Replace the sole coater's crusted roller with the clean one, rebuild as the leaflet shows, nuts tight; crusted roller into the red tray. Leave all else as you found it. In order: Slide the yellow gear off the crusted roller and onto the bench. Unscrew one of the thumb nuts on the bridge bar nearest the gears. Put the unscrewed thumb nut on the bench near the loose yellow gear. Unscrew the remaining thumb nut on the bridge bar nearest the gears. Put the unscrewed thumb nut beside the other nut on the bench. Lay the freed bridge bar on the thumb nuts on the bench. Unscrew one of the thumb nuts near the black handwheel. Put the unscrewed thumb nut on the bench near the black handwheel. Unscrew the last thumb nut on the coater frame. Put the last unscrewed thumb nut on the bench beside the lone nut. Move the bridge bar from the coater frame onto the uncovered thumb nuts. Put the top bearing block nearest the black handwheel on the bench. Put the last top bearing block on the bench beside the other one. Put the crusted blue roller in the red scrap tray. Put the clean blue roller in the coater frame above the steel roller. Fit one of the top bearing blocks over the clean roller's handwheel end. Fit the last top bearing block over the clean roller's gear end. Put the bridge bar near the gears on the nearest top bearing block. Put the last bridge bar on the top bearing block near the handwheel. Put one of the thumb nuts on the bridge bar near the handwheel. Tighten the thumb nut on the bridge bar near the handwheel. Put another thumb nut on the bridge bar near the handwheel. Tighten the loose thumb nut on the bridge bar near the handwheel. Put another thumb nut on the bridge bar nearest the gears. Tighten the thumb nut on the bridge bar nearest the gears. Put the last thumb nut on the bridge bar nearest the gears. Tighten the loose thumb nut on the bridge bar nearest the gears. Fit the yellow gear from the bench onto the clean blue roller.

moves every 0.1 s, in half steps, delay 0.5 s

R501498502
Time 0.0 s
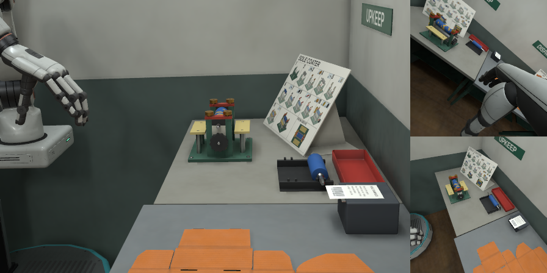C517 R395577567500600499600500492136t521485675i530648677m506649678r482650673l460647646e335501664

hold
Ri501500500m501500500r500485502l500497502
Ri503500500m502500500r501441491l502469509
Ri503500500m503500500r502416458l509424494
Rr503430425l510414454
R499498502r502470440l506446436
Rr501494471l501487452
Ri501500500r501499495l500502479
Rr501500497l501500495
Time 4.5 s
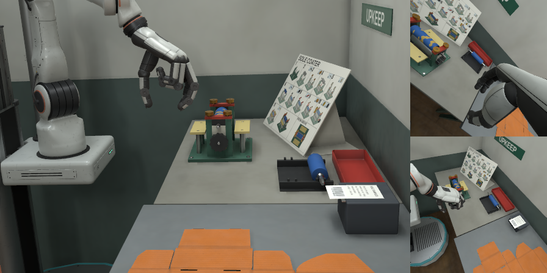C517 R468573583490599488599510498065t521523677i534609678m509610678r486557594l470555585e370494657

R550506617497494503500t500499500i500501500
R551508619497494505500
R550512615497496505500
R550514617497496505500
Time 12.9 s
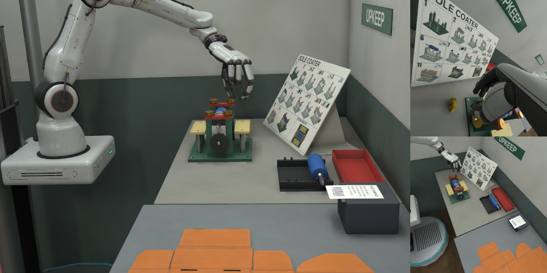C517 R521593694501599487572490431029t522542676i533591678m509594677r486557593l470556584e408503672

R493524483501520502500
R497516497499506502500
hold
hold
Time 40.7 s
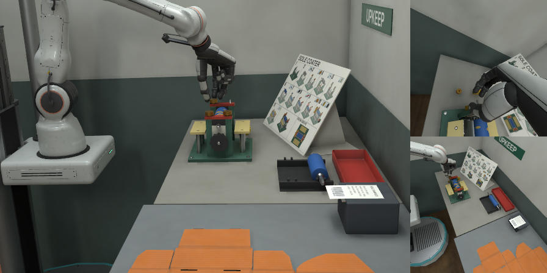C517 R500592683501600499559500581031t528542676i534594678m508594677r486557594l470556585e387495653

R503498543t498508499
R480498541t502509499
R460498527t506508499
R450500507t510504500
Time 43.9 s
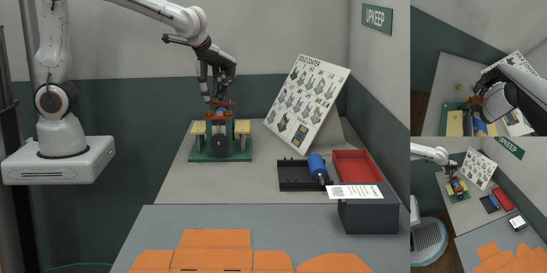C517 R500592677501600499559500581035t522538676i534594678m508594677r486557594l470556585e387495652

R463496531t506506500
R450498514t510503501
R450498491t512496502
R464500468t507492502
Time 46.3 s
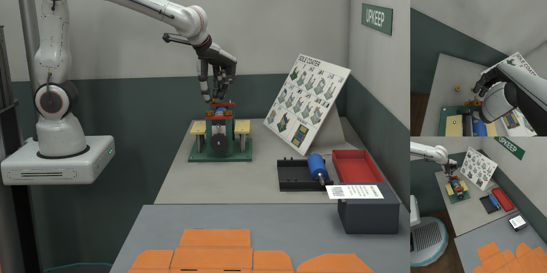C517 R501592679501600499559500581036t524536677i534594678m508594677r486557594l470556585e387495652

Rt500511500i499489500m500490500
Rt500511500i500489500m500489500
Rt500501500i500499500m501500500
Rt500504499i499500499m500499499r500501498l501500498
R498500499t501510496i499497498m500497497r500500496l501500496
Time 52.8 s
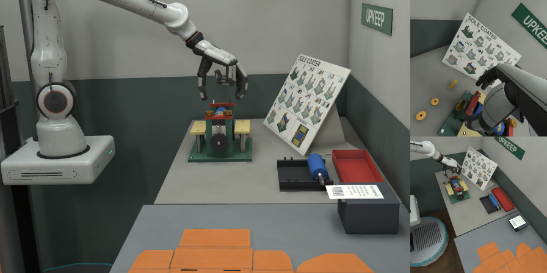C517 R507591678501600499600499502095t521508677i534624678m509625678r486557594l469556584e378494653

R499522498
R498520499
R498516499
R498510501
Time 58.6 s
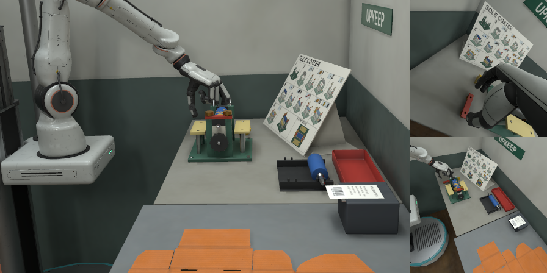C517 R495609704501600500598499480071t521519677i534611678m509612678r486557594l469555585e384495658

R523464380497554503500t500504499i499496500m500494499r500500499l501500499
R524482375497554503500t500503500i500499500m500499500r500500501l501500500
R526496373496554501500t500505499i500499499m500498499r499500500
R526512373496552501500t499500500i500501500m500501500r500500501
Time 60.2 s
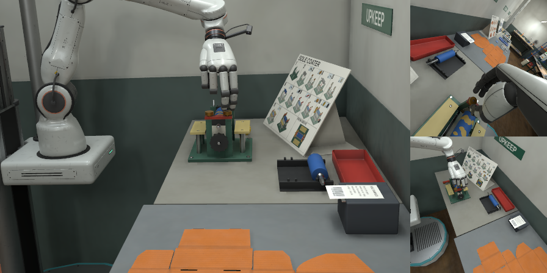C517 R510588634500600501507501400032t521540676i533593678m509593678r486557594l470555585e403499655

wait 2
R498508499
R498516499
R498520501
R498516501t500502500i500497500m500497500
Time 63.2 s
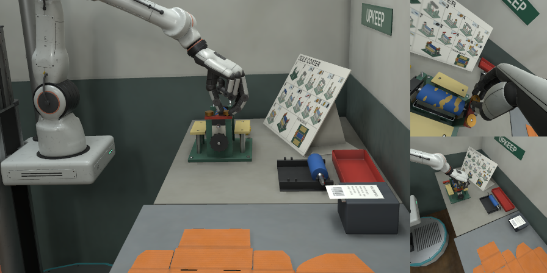C517 R509593633499600500599501483014t523548676i534584677m509583677r486560580l469559573e381494651

R501496502504446499500t499533486
R501496502504438501500t499531487i497486494m499488494
R501496504504432501500t499515495i498493498m500494497
R501496504504426501500t500499500i500500501m501500500
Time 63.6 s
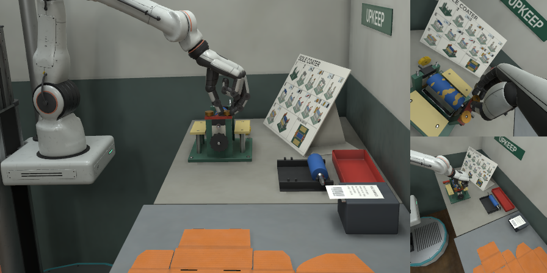C517 R510593633500600499599500514014t523548676i534584677m509583677r485561580l469559572e384494650

R499496504504442501500t500499500i500501500m501501500
R499498502503472503500t500499500i500502500m500502500
R497498503503494503500t499500500m500503500
Rt499498500i500503500m500504500
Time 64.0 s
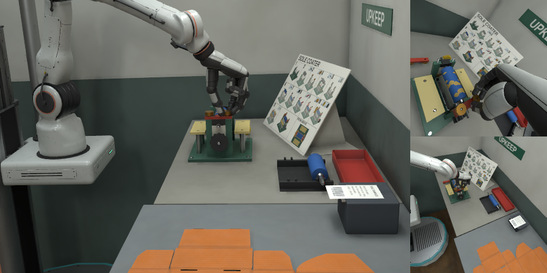C517 R510593633501600499586500552014t523549676i534584677m508583677r485561580l469559572e392496646

Rt499494500i500506500m500509500r500500504l500500503
Rt498493500i500506500m500507501r501496508l501497507
Rt498496500r500498505l501498505
Rt499499500i499502500r500498508l501498507
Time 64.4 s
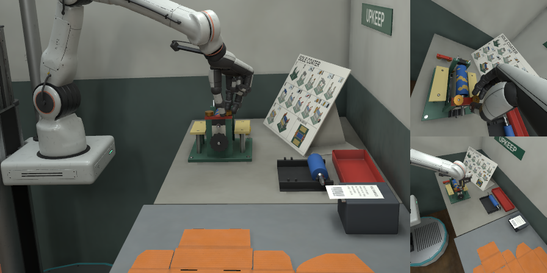C517 R510593633501600500559500581019t524545676i534586678m509585677r485561580l469559572e402499641

R513498501r500499507l501499506
R535496505498500499500l501498504
R543496515l501500502
R537498529r500500501l500500501
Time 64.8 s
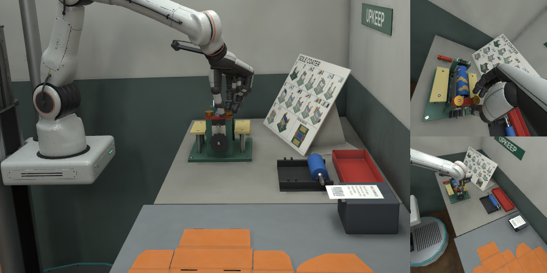C517 R510593634500600501559499581031t522539676i534592678m509593677r486560584l469558576e403499641

R515498540t501505499
R494498545t502508499
R471498539t505508499
R453500525t509505500l501500500
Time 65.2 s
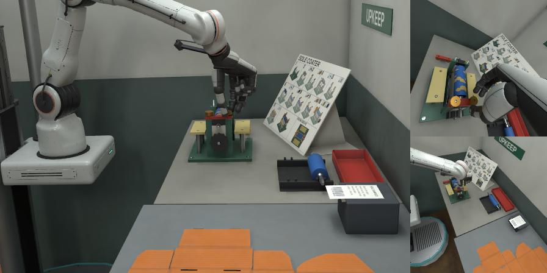C517 R513593634500600500559500581036t521536677i533593678m509594678r486557593l470556584e406500640

R449498503t514500502
R458498476t509494502
R481500460t504492502
R503500458t499495501
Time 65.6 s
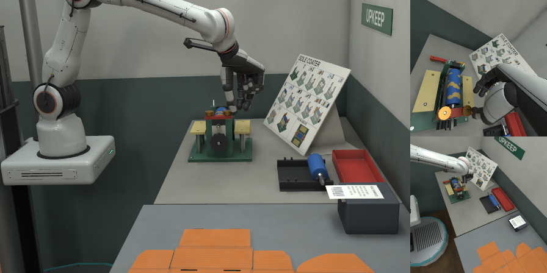C517 R518592640501600499559500581035t514537676i533594678m509594678r486557593l469556584e408501642

R522500467t495496500
R535500478t492497500
R539500500t491501499
R535500524t493505499
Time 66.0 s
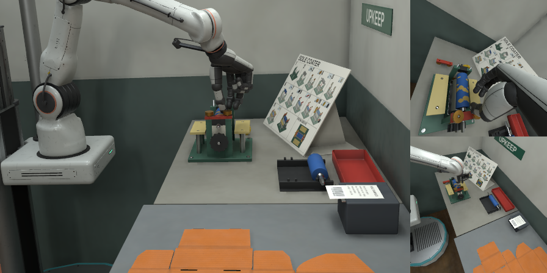C517 R510592642501600500559499581029t525544676i533594678m509594678r486557593l470556584e400498644

R517498539t496507499
R494498545t500508499
R473498538t504508499
R456500522t508505500
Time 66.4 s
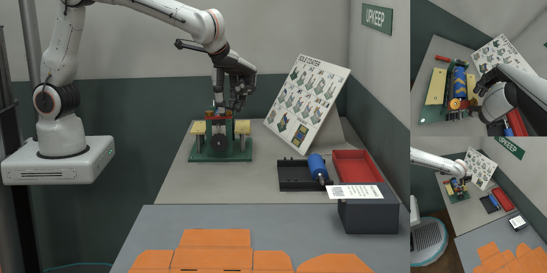C517 R513592635501600500559500581039t526533677i533594678m509594678r486557593l470556584e405500641

R451498501t513500501
R456498477t510494502
R479500460t506490502
R503500456t501490502
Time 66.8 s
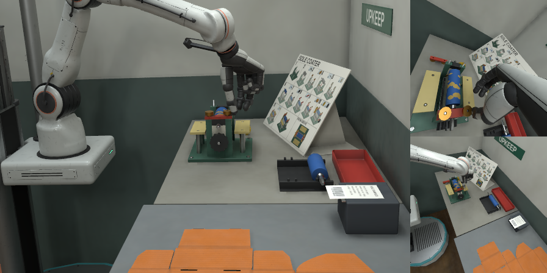C517 R518592641500600500559500581035t513537676i533594678m509594678r486557593l470556584e408501642

R522502465t497492502
R537500476t493494501
R539500500t491499500
R535498524t492504499
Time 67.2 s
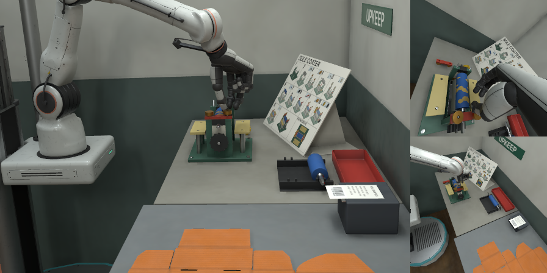C517 R510592642501600500559499581025t524547675i533594678m509594678r486557593l470556584e401498644

R517498539t495507499
R494498545t499509499
R471498537t504509499
R455498525t509507499
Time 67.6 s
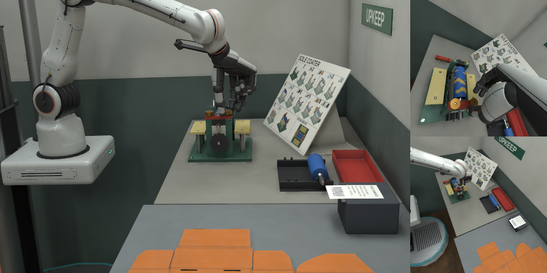C517 R513592635501600500559500581040t527533678i533594678m509594678r486557593l470556584e405500641

R451498503t514502501
R454498477t514494502
R478500458t507491502
R503500456t502490502
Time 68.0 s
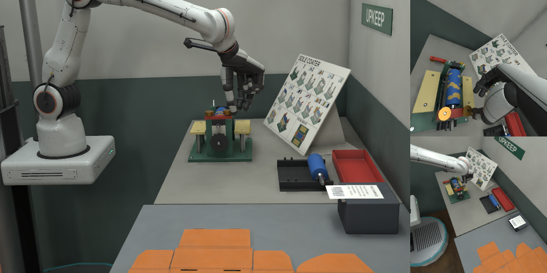C517 R518592641500600500559500581037t512535677i533594678m509594678r486557593l470556584e408501642

R507500463t498493501
R498500469t494494501
R491500482t493497501
Rt496501500
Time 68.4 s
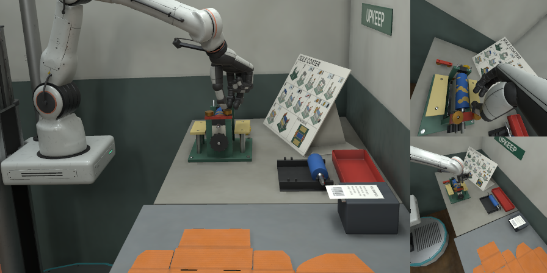C517 R510592642501600500559499581025t524547675i533594678m509594678r486557593l470556584e400498644

hold
Rt499503499
R498498501
R513498503
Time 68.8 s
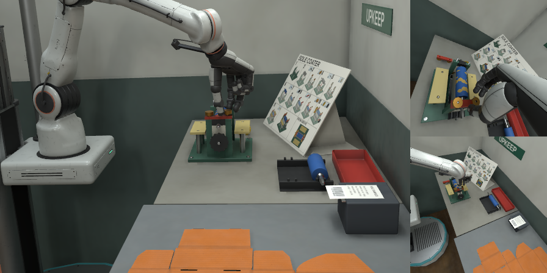C517 R510592634501600500559499581035t525537677i533594678m509594678r486557593l470556584e402499641

R537496507498500501500
R544498517
R537498529
R517498539t501504500
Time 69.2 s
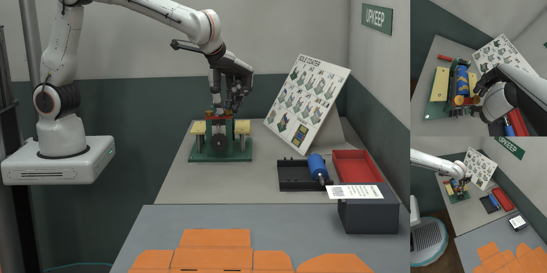C517 R509592633501600500559500581035t522538677i533594678m509594678r486557593l470556584e402499641

R494498547t503506499
R471496539t505506500
R454498523t509504500
R449498501t514499502
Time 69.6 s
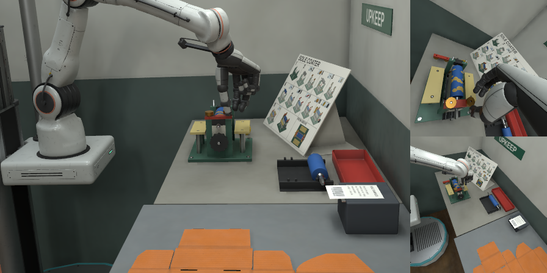C517 R516592635500600499559501581037t520535677i533594678m509594678r486557593l470556584e407501640

R458498474t510494502
R481500460t505492502
R504498460t499495500
R523500469t495496500
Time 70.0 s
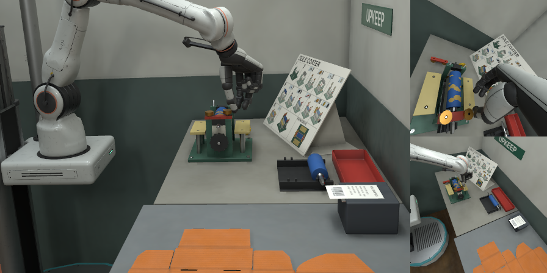C517 R517592642501600498558501581030t511543675i533594678m509594678r486557593l470556584e406500643

R536500480t493498500
R539498498t492501500
R535498522t493505499
R517498539t496507498
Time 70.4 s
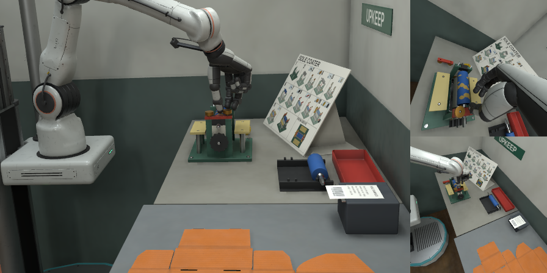C517 R509592639501600499559500581031t528542677i533594678m509594678r486557593l470556584e400498643

R496498547t499509498
R471496539t503508499
R454498523t507504500
R451498497t507498501
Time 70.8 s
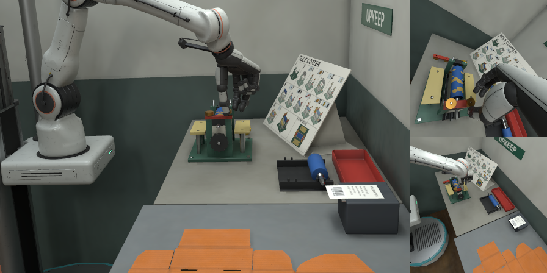C517 R516592635500600499559501581040t522532678i533594678m509594678r486557593l470556584e407501640

R462498473t504495501
R483500461t501494502
R503500458t500494502
R509500462t497495501
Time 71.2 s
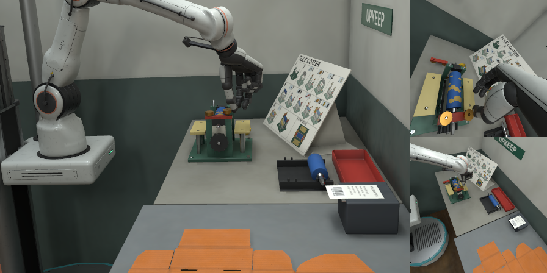C517 R517592643500600499559501581028t515544675i533594678m509594678r486557593l470556584e406500643

R498500471t495498500
R490500484t496500500
Rt499501500
hold
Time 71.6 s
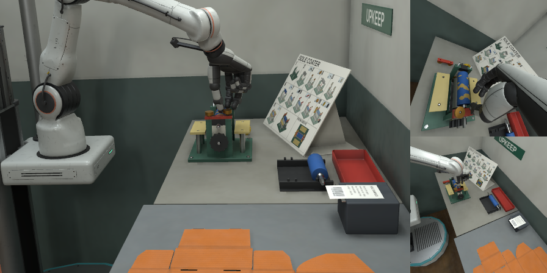C517 R509592640501600499559500581030t525542676i533594678m509594678r486557593l470556584e400498643

Rt500503499m500499500
Rt500508499i500495500m500494500
Rt500512500i500489500m500488500
Rt500507500i500492500m500494500
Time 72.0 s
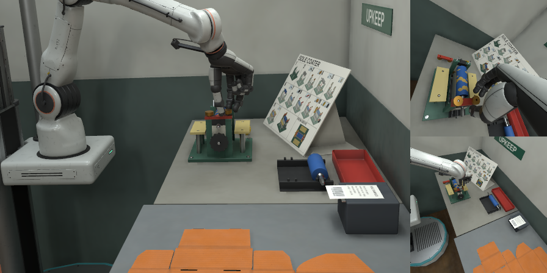C517 R510592633501600499559500581035t521537677i533594678m509594678r486557593l470556584e402499641

Rt500503499i500499500m500498499r500500499
Rt501507497i500501499m500497497r500500496l500500497
Rt501511496i499498498m500495497l501500496
Rr500500496l501501496
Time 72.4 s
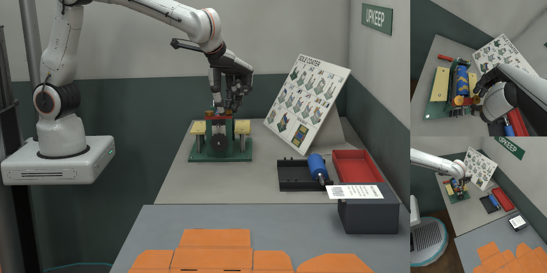C517 R509592633500600499559500581027t521543676i533591678m509590678r486557593l470556584e402499641

Rt500510498i499496499m499493498r500500496l501501496
Rt500507499i500498500m499494498r500500496
Rr500501496l500501497
Rm500495498r500501496l500501497
